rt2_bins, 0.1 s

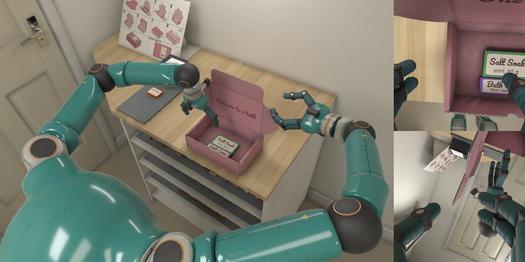R 626 -164 253, 18 96 -20, -91 9 -42, 44, tips 0 -32 145, 12 30 146, -12 30 146. L 560 99 116, 24 7 -97, 1 -100 -7, 104, tips 0 62 146, 12 -59 147, -12 -59 147. Base. Camera -26 -443 913, 48 47 -74, 62 -78 -10

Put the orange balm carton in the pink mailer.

0 128 128 128 128 128 128 166 128 128 128 128 128 128 128 128 128 132 151 126 128 131 127 45 128 128 128 128 128 128 128 128 128 128 128 128
